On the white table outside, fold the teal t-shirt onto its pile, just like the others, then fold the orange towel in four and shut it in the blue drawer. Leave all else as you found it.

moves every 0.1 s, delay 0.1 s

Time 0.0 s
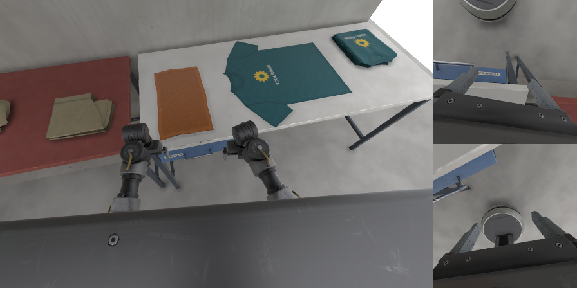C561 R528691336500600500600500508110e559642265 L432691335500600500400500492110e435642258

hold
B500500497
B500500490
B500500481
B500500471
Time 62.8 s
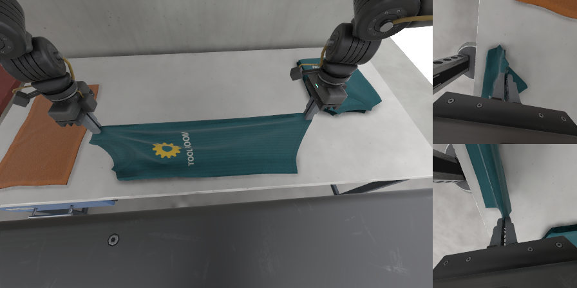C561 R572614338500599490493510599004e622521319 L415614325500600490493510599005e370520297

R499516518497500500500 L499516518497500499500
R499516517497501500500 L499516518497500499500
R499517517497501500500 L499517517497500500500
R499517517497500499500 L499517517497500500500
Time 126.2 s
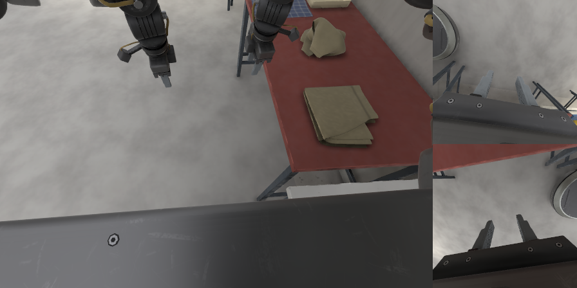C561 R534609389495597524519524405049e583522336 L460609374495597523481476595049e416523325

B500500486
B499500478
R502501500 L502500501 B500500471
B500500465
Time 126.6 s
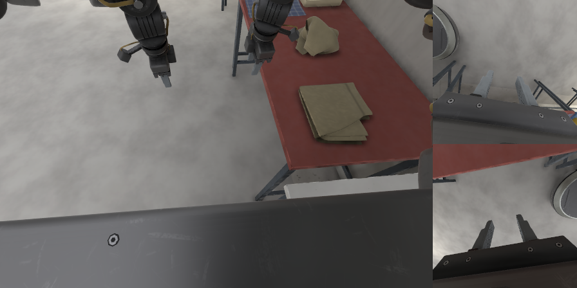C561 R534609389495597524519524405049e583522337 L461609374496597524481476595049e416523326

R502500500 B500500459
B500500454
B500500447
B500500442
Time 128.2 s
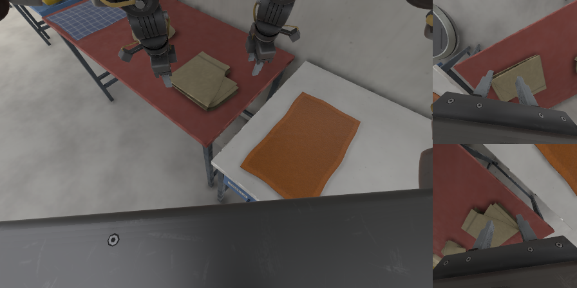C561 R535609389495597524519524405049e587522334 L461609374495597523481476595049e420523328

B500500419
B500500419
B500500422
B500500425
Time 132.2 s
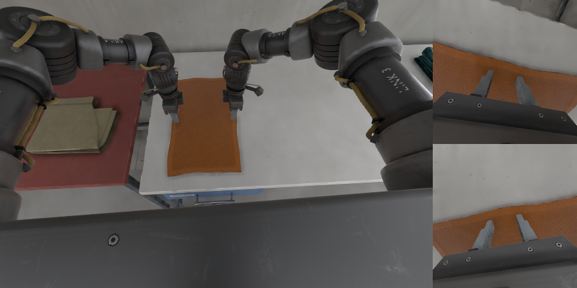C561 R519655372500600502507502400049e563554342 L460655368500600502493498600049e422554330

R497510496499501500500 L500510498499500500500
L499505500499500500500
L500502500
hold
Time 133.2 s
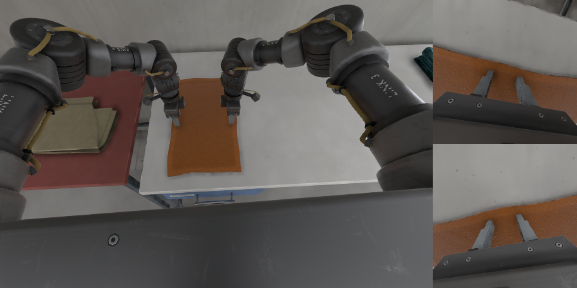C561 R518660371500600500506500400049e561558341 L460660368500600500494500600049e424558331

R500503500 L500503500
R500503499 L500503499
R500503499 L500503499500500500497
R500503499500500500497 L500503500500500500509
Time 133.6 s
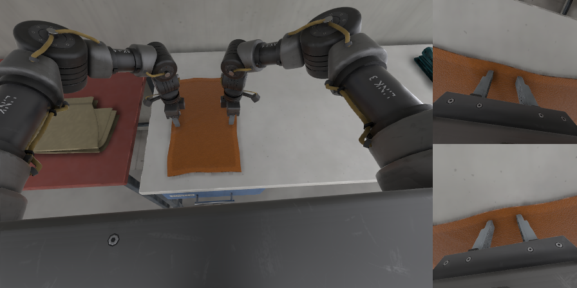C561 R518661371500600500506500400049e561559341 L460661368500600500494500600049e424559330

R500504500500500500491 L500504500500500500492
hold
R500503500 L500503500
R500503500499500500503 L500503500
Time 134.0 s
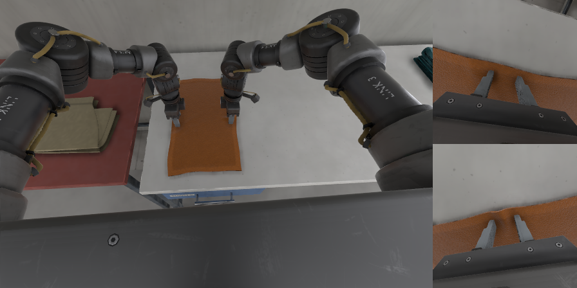C561 R517662371500600501506501400040e560559342 L460661368500600501494499600047e424559331

hold
hold
R500503500500500500496 L500503500500500500496
hold
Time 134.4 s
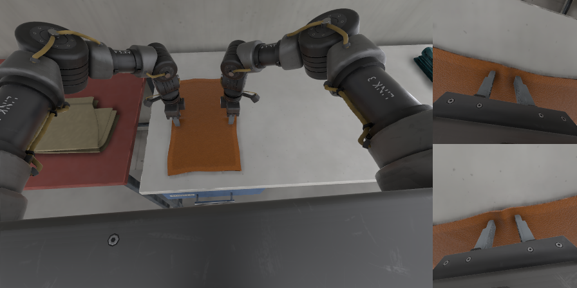C561 R517661371500600500506500400043e560559342 L460661368500600501494499600041e424559331

hold
hold
hold
hold
R501503500500500500494 L500503500499500500494
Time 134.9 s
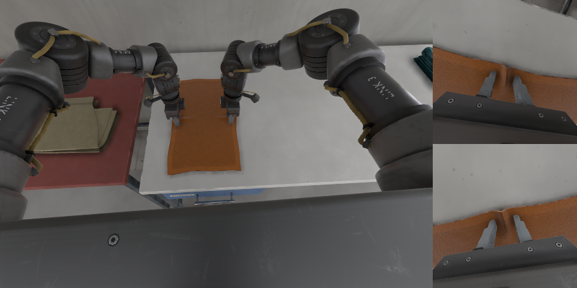C561 R517661371500600500506500400038e560559342 L460661368500600501494499600037e424559331

hold
hold
hold
R500503500500500500496 L500503500500500500496
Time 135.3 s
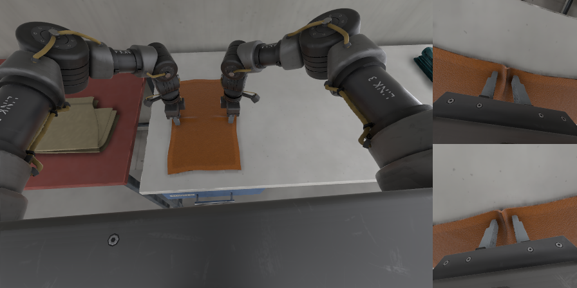C561 R517661371500600500506500400032e560559342 L460661368500600500494500600032e424559331

hold
hold
hold
R501503500499500499494 L500504500500500500494
hold
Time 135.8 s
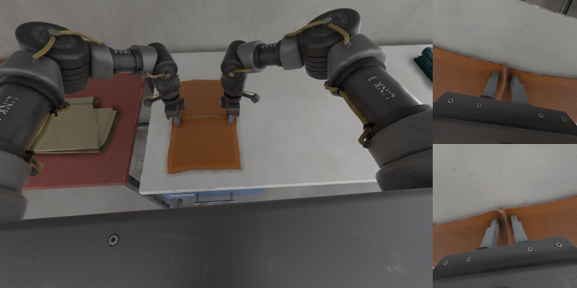C561 R517661371500600501506501400028e560559342 L460661368500600500494500600028e424559331

L500503500
R500504501
R500504501500500500496 L500503500499500500495
R501503500
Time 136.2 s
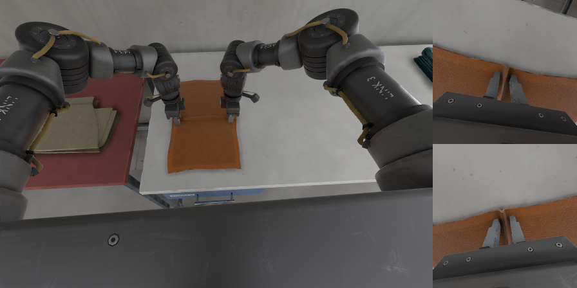C561 R517662371500600500506500400022e560559342 L461661368500600501494499600022e424559331

hold
hold
R500503500500501500494 L500504500500500500495
hold
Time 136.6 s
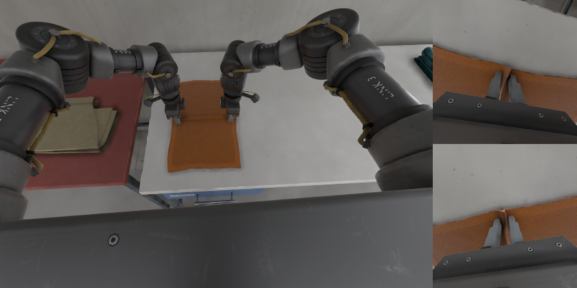C561 R518661371500600500506500400018e560559342 L461661368500600500494500600018e425559331

L500503500
hold
R500504500499500500493 L500503500500500500493
R500504500499500500493 L500503500500500500493
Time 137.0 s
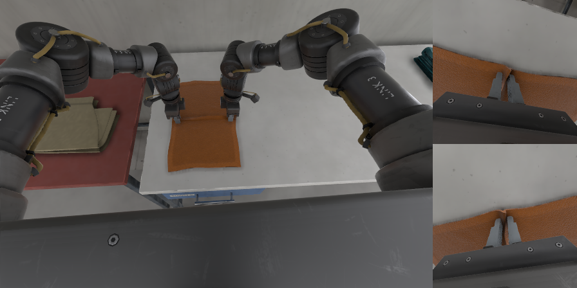C561 R517661371500600500505500400013e560559342 L460661368500600500494500600013e424559331

R501503500
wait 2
R500503500500500500490 L500504500499500500490
hold
L499503499
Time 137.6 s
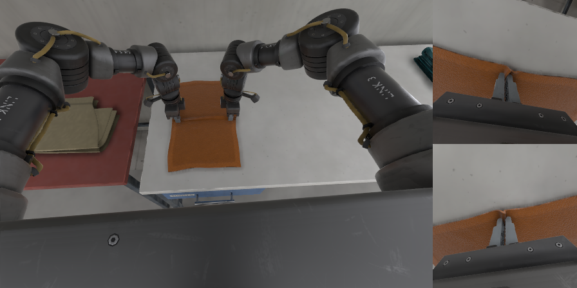C561 R517661371500600500505500400005e560559342 L461661368500600500494500600004e425559331

hold
R501504500
L500504500
R501503500
L500503500
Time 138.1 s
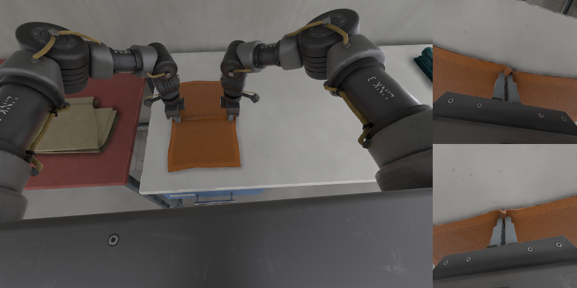C561 R517662371500600500505500400004e560559342 L460661368500600500494500600004e424559331

hold
hold
R500500501 L499500501
R500496502 L499496501
R500492503501500500500 L499492502501500500500
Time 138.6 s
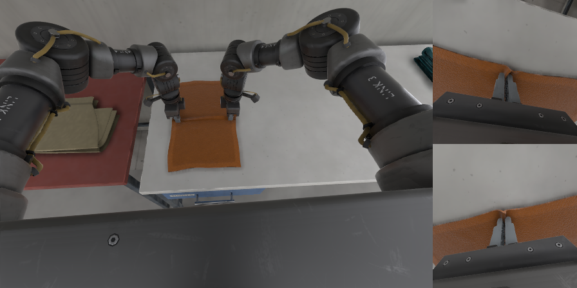C561 R517661371500600500505500400004e560559342 L460661368500600500494500600004e425559331

R500487503 L499487503
R499482503 L499483504501501500500
R499479505501500500500 L498480505501500500500
R498477506 L498477506502500500500
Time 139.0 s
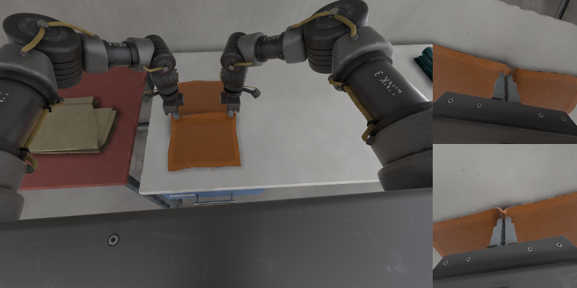C561 R517656372500600501505501400004e561555342 L460656369500600501494499600004e423556331

R497475507501499500500 L497475506
R496473507502499500500 L496472508502500500500
R497471508 L496471508502500500500
R496470509502500500500 L495470509502500500500
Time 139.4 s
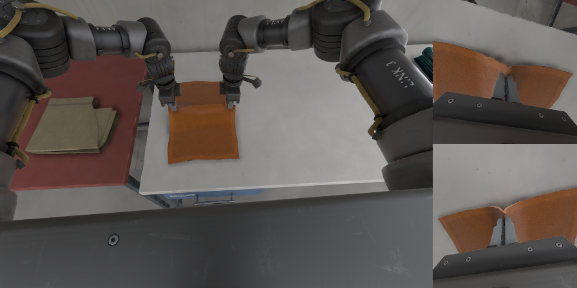C561 R516645375500600503506503400004e561548342 L459645372500600504494496600004e421549330

R495471509502500500500 L495471509502500500500
R495472510502500500500 L494472509502500500500
R495472510502500500500 L494472510
R494472510502500500500 L494472511502500500500e499479497
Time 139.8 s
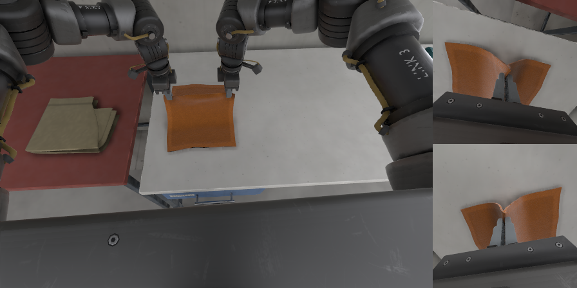C561 R514634379499600506506506400004e560540341 L457634375500600506494494600004e418541330

R494473510502500499500 L493473510502500501500
R493473511502500500500 L493473510502501501500
R493473511502500500500 L492474511502500500500
R492475512502500500500 L491474512502500500500
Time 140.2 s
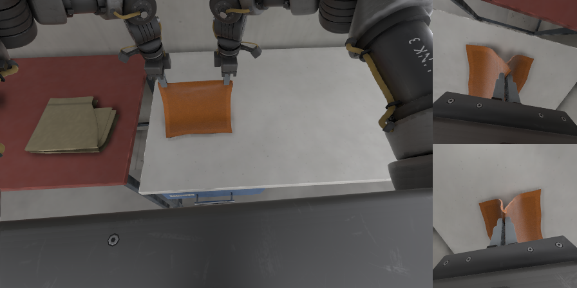C561 R511620384499600509506509401004e557533340 L454621380500600509495491600004e418533329

R492475512502500500500 L491474512503500500500
R492477511502500500500 L491477511
R492478511502500500500 L491479511502500501500
R493481510502500500500 L492481510502500501500
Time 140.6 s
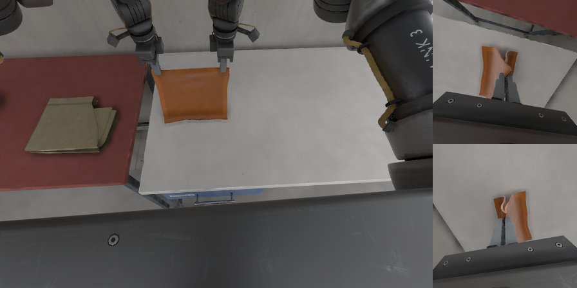C561 R508611388499599511506511401004e551528338 L451612385500599511495489599004e418527327

R494483509502500500500 L493483509
R495487508 L494486507501500500500
R495489507502500499500 L495488507501500500500
R497491505 L496492505
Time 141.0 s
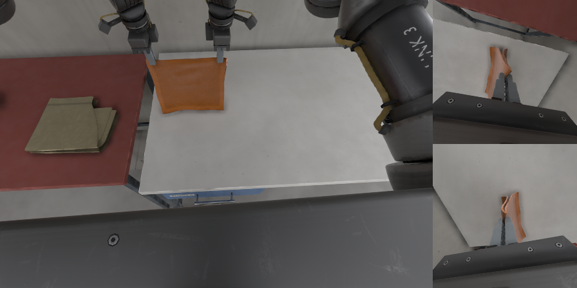C561 R505604392499599512506512401004e545525336 L447604389500599513495487599004e419523326

R497493503 L497494504501500500500
R499496502 L498496502
hold
hold
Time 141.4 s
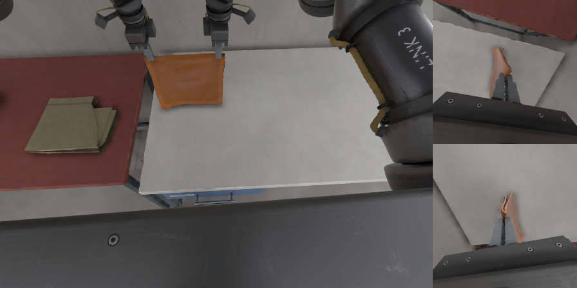C561 R504602393500599514506514401004e542524335 L446602390500599513495487599004e420522326

hold
hold
hold
hold
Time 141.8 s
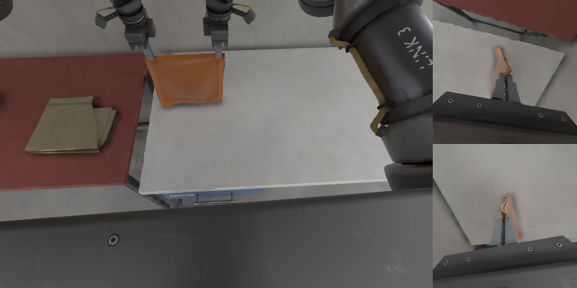C561 R504602393500599514506514401004e542524335 L446602390500599514495486599004e420522326

hold
hold
hold
hold
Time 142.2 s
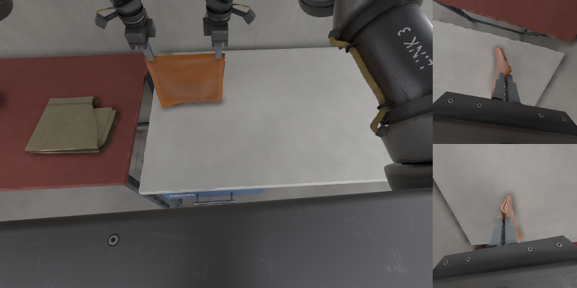C561 R504602393500599514506514401004e542524335 L446602390500599514495486599004e420522326

hold
hold
hold
hold
hold
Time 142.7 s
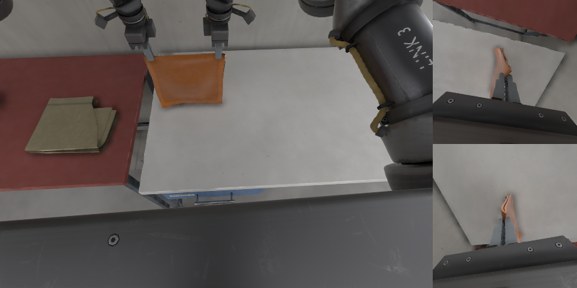C561 R504602393500599513506513401004e542524335 L446602390500599514495487599004e420522326

hold
hold
hold
R501502500 L500502499501500501500
R501505499 L500505499
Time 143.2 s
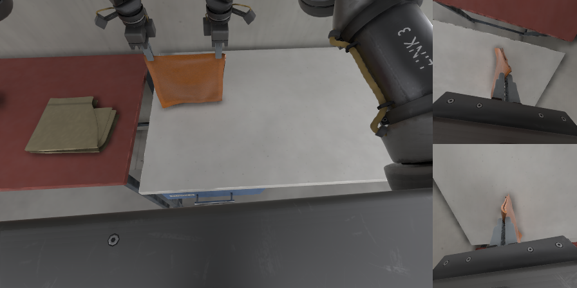C561 R504602393500599514506514401004e542524335 L446602390500599514495487599004e420522326

R501507499 L500507499
R501507499501500501500 L500507499
hold
hold
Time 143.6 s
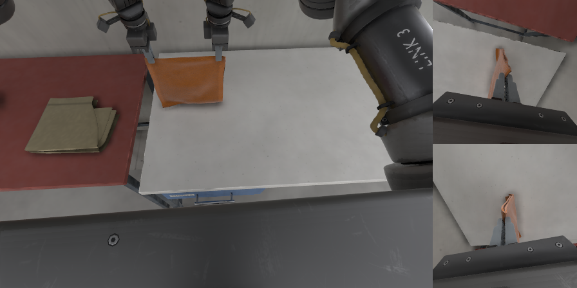C561 R504604393499599514506514401004e544525336 L446604390499599514495486599004e419523326

hold
hold
hold
R500500500 B499500500
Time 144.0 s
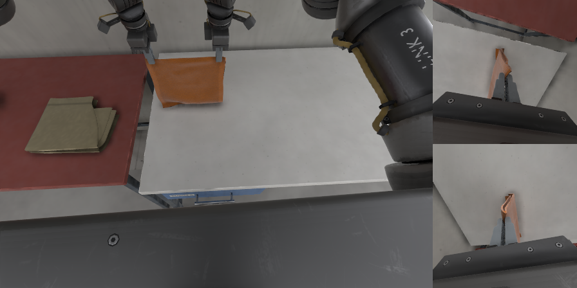C561 R504605393499599514505514401004e544525336 L446605390499599514495486599004e419524327

L500500500 B490500500
B476500500
B461500500
B451500500
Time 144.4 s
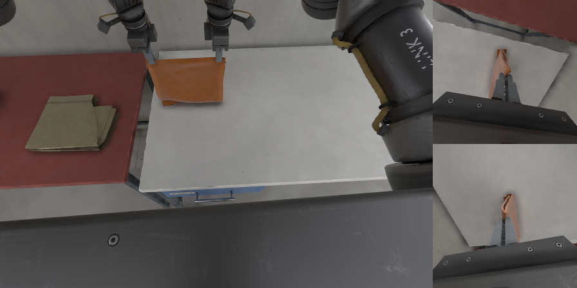C561 R504606392499599513505513401004e545525332 L446605389499599513495487599004e419524323

B445500500
B445500500
B450500500
B460500500
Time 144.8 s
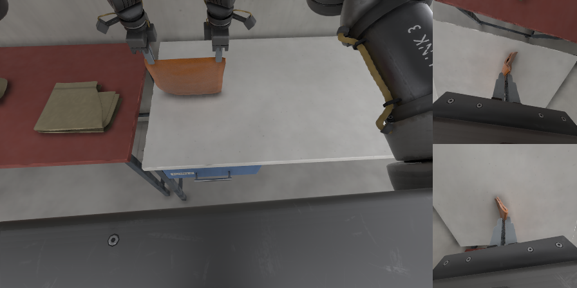C561 R504604392499599514506514401004e546524336 L447604388499599514495486599004e417523325

B475500500
hold
hold
hold
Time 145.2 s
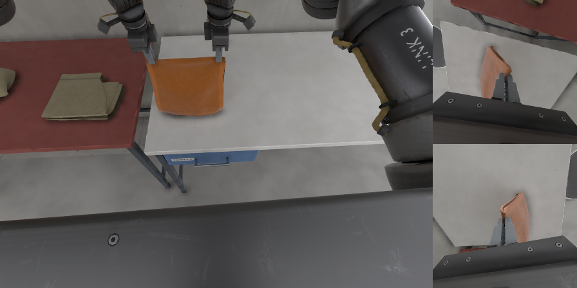C561 R504604393499599514505514401004e544526337 L446604390499599514495486599004e419524328

hold
hold
hold
hold
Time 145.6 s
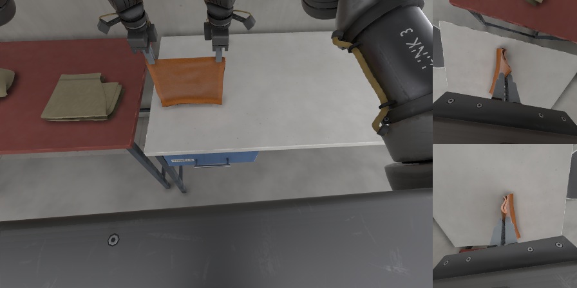C561 R504605393499599514506514401004e544525336 L446605390499599514495486599004e419524327

hold
R500500500 L500500500
hold
hold
